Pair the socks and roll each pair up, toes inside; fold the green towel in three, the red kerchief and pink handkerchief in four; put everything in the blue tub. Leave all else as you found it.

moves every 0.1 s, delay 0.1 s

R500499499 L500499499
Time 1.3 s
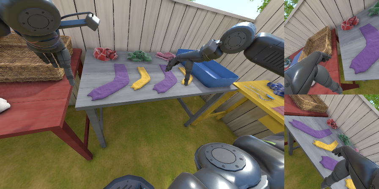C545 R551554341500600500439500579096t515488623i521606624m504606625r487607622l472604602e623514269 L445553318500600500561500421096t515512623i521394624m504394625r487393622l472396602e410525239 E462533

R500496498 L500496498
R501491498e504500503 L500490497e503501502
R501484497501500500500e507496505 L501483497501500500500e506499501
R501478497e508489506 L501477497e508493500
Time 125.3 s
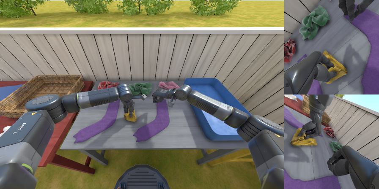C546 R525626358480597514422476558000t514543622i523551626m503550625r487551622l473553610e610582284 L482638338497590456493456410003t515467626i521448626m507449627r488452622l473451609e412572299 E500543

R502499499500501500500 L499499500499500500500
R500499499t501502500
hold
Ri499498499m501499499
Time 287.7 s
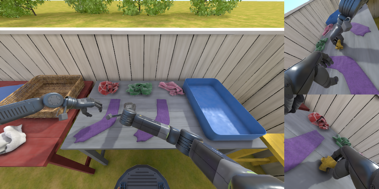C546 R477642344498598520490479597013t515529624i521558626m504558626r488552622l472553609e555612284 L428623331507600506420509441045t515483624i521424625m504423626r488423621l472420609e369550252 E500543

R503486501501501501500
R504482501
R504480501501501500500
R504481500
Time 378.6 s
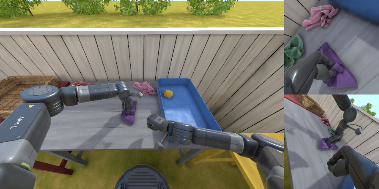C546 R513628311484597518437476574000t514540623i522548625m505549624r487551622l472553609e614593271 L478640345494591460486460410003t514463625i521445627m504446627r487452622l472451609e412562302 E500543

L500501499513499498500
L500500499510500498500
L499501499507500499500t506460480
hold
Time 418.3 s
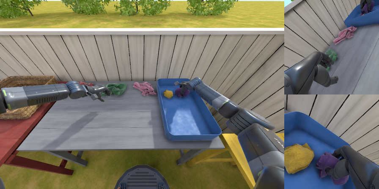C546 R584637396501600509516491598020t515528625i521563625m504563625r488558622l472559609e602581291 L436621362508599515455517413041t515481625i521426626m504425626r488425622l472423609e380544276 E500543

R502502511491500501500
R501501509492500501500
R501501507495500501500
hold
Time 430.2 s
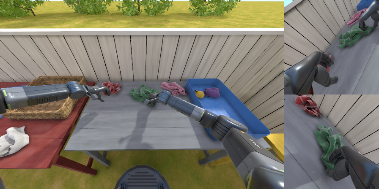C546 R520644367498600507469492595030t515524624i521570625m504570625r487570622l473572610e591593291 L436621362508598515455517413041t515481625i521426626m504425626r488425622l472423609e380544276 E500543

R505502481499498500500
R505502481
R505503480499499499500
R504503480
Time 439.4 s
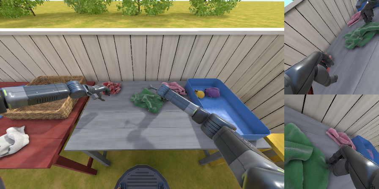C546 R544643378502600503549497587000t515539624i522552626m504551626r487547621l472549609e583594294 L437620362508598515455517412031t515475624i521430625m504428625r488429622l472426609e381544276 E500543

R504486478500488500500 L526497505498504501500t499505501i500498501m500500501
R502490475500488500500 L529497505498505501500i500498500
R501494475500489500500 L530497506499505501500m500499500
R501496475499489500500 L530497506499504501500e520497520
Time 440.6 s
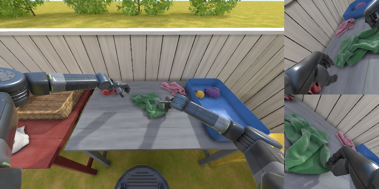C546 R545635350501600504504496600000t515539624i522552626m504551625r487547621l472549609e609593277 L471620370506600508440510421032t515476624i521430625m504429625r488429622l472427609e403542297 E500543

R495498477500491500500 L530503504499504501500e524505513
R495499479499491500500 L528502504499504501500e524505512
R495499483499492500500 L523502504
R496498488500494500500 L516501502500502500500
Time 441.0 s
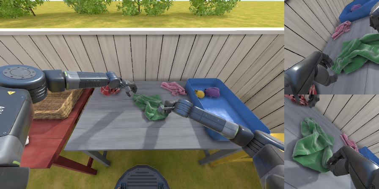C546 R543635341500600503491497600000t515539624i522552626m504551625r487547621l472549609e613592273 L484621372505600506435507424032t515476624i521430625m504429625r488429622l472427609e412543302 E500543

R497499493 L507501500
hold
hold
hold
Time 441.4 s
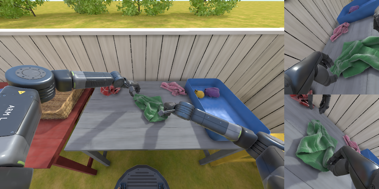C546 R542635338500600503485497599000t515539624i522552626m504551625r487547621l472549609e614592272 L488622373505600505434507425032t515476624i521430625m504429625r488429622l472427609e416545304 E500543

L500499499
hold
hold
R499498499
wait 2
R499499499
hold
R498499499 B500499500
R497499499 B500497500
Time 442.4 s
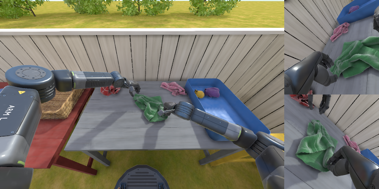C546 R542635338500600503486497599000t515539624i522552626m504551625r487547621l472549609e614592272 L488622373505600505434507425032t515476624i521430625m504429625r488429622l472427609e416545304 E500543

R496499499 B500496500
R495499499 B500495500
R493499500 B500494500
R492499500 B500493500
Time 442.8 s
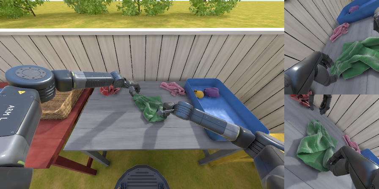C546 R540635338500600503486497599000t515539624i522552626m504551625r487547621l472549609e613592273 L488622373505600505434507425032t515476624i521430625m504429625r488429622l472427609e416545304 E500543

R491499499 B500492500
R490499499 B500490500
R489499499 B500489500
R488499499 B500489500
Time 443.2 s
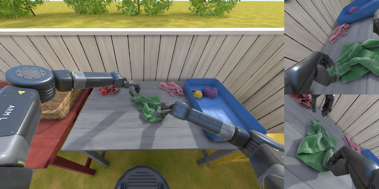C546 R537635338500600503486497599000t515539624i522552626m504551625r487547621l472549609e611594275 L488622373505600505434507425032t515476624i521430625m504429625r488429622l472427609e416545304 E500543

R487499499e491502508 B500488500
R486498499e491501509 B500487500
R485498499 B500486500
R485500499 B500486500
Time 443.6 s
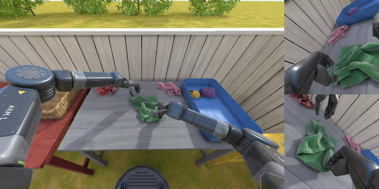C546 R531635338500600503486497599000t515539624i522552626m504551625r487547621l472549609e607595278 L488622373505600505434507425032t515476624i521430625m504429625r488429622l472427609e416545304 E500543

R484499499 B500485500
R484499499 B500484500
R483498499 B500484500
R482499499 B500483500
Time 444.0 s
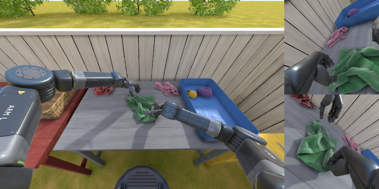C546 R525635338500600503486497599000t515539624i522552626m504551625r487547621l472549609e601597281 L488622373505600505434507425032t515476624i521430625m504429625r488429622l472427609e416545304 E500543

R482499499 B500483499
R483499499 B500483499
R482499499 B500483500
R481499499 B500483500
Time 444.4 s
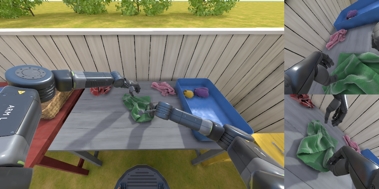C546 R517635338500600503486497599000t515539624i522552626m504551625r487547621l472549609e595599284 L488622373505600505434507425032t515476624i521430625m504429625r488429622l472427609e416545304 E500543

R482499499 B500483500
R483499499 B500483500
R483499499e486500508 B500483500
R483499499 B500484500
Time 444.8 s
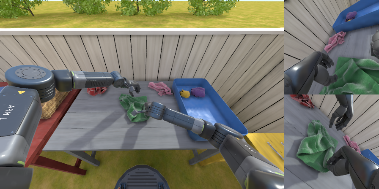C546 R510635337500600503486497599000t515539624i522552626m504551625r487547621l472549609e588601286 L488622373505600505434507425032t515476624i521430625m504429625r488429622l472427609e416545304 E500543

R484498499 B500485500
R484498499 B500485500
R484499499 B500485500
R485499499 B500486500
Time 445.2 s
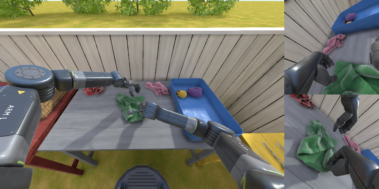C546 R503635337500600503486497599000t515539624i522552626m504551625r487547621l472549609e582601289 L488622373505600505434507425032t515476624i521430625m504429625r488429622l472427609e416545304 E500543

R486499499 B500487500
R487499499 B500487500
R488499499 B500488500
R489499499 B500489500
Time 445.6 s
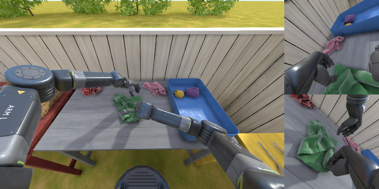C546 R497635337500600503486497599000t515539624i522552626m504551625r487547621l472549609e576602290 L488622373505600505434507425032t515476624i521430625m504429625r488429622l472427609e416545304 E500543

R490499499 B500491500
R491499499 B500491500
R492499499 B500492500
R494499499 B500493500
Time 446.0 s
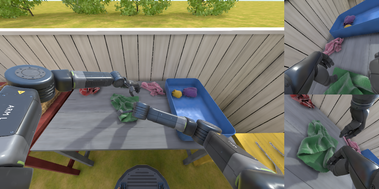C546 R492635337500600503485497599000t515539624i522552626m504551625r487547621l472549609e572602291 L488622373505600505434507425032t515476624i521430625m504429625r488429622l472427609e416545304 E500543

R495499499 B500495500
R496498499 B500496500
R497498500 B500497500
R498499500
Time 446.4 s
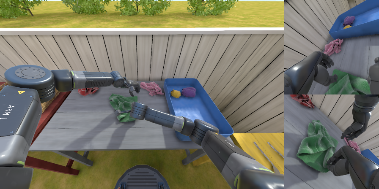C546 R490635337500600503485497599000t515539624i522552626m504551625r487547621l472549609e569602291 L488622373505600505434507425032t515476624i521430625m504429625r488429622l472427609e416545304 E500543

hold
hold
L499502502500502500500t500499500m500501500r500501500
L498506507500504500500i500501500l500501500
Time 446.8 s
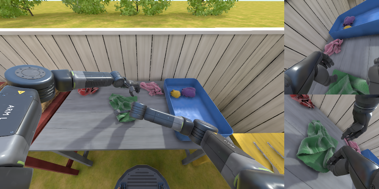C546 R489635337500600503486497599000t515539624i522552626m504551625r487547621l472549609e569602292 L488622373505600505434507425032t515476624i521430625m504429625r488429622l472427609e416545304 E500543

L496511511500507500500
L495514514500509501500m500501500
L495517514499510501500
L496518513499511501500
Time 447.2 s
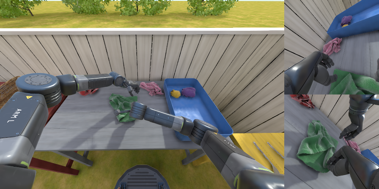C546 R489635337500600503486497599000t515539624i522552626m504551625r487547621l472549609e569602292 L486626378505600505427507432030t515476624i521430625m504430625r488430622l472428609e417553305 E500543

L496520511500512501500
L497520508501512500500
L498522505500510501500
L498522504500508501500
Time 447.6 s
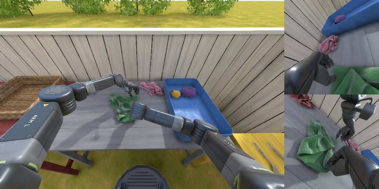C546 R489635337500600503486497599000t515539624i522552626m504551625r487547621l472549609e569602291 L484635383505600503417505444030t515475624i521431625m504431625r488430622l472428609e424566305 E500543

L500518502500505501500
L500513500500503501500
L501505499500502501500
L500501499
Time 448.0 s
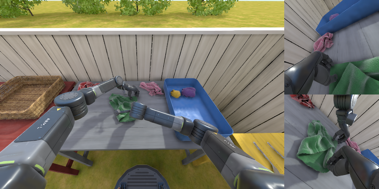C546 R489635337500600503486497599000t515539624i522552626m504551625r487547621l472549609e569602291 L484643384504600501413504452030t515475624i521431625m504431625r488430622l472428609e432573305 E500543

hold
hold
L500499499
L500501499
L500502499
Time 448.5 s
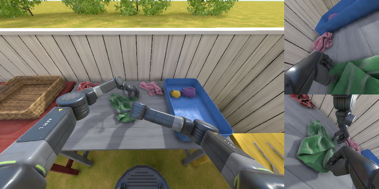C546 R489635337500600503486497599000t515539624i522552626m504551625r487547621l472549609e569602292 L484644384503600501412503452030t515475624i521431625m504431625r488430622l472428609e433574305 E500543

L501502499
L501502499
L500502499
hold
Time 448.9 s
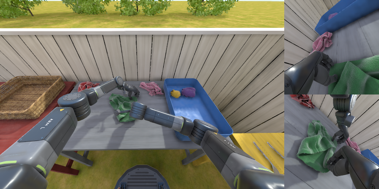C546 R489635337500600503486497599000t515539624i522552626m504551625r487547621l472549609e569602292 L484644384503600501412503452030t515476624i521431625m504431625r488430622l472428609e434574306 E500543

L500502498
hold
hold
Lt500497500i500502500m500503500r500504500l500503500
L500503499t500495500i500504500m500505500r500506500l500505500
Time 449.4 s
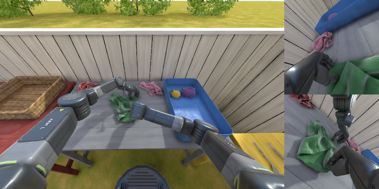C546 R489635337500600503486497599000t515539624i522552626m504551625r487547621l472549609e569602292 L484644384503600501412503452030t515476624i521431625m504431625r488430622l472428609e434574306 E500543

hold
Lt500495500i500504500m500505500r500506500l500505500
Lt500494500i500504500m500505500r500506500l500506500
L500502498i500504500m500505500r500506500l500506500
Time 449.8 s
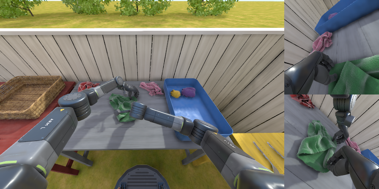C546 R489635337500600503486497599000t515539624i522552626m504551625r487547621l472549609e569602292 L484644384503600501412503452022t515473625i521435625m504437625r488437622l472434610e434574306 E500543

Lt500494500i500505500m500505500r500506500l500506500
Lt501493499i500505500m500505500r500506500l500506500
Lt501493499i500505500m500505500r500506500l500506500
Lt501493499i500505500m500505500r500506499l500506500
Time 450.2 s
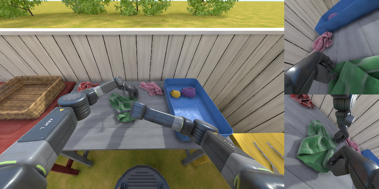C546 R489635337500600503486497599000t515539624i522552626m504551625r487547621l472549609e569602292 L484644384503600501412503452012t515468625i521440626m504443625r488445622l472442610e434574306 E500543

Lt500494500i500506500m500505500r500506499l501506500
L500501498t500495500i500506500m500506500r500506500l501506500
Lt500498500i500507500m500506500
L500502499t501499499i500507499m500507499l500503499
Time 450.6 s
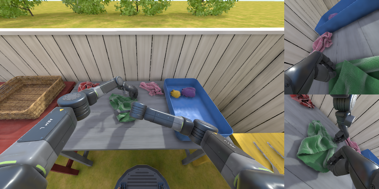C546 R489635337500600503486497599000t515539624i522552626m504551625r487547621l472549609e569602292 L484644384503600501412504452004t514465625i521445626m504447627r488452622l473449610e433574306 E500543

Li500507498
Lt502483495i499508497m501505497
Lt503469488i498513494m501507495
Lt505460481i498518491m501510494
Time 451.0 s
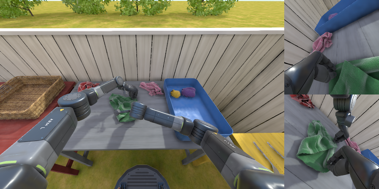C546 R489635337500600503486497599000t515540624i522552626m504551625r487547621l472549609e569602292 L484644384503600501412504452001t514466625i521450626m504451626r488453622l472451609e434574306 E500543

L499503498
hold
Lt507473486i499518491
hold
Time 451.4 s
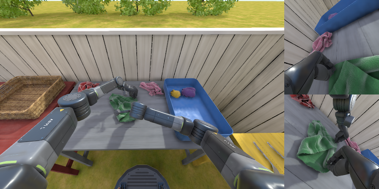C546 R489635337500600503486497599000t515540624i522552626m504551625r487547621l472549609e569602292 L484644384503600501412504452000t513453621i520450625m503454624r488454622l472451609e434574306 E500543

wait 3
L500501498
R501498499 L500499498t506474485i497519491
R502497499501500500500 L499494498500499500500
R504494499 L498488497501497499500
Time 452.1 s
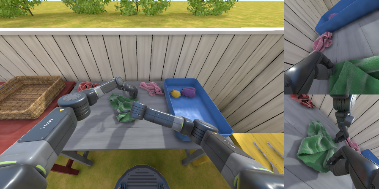C546 R489635337500600503486497599000t515540624i522552626m504551625r487547621l472549609e569602292 L484644384503600501412504452000t513452622i522450625m502454624r488454622l472451609e433574305 E500543

R506491499502499501500 L496480497502496499500m503508496
R508489499503499501500 L494476495502495498500
R510489500503498501500 L493476493501494498500m501509495
R512488501502498500500 L491478492501493498500
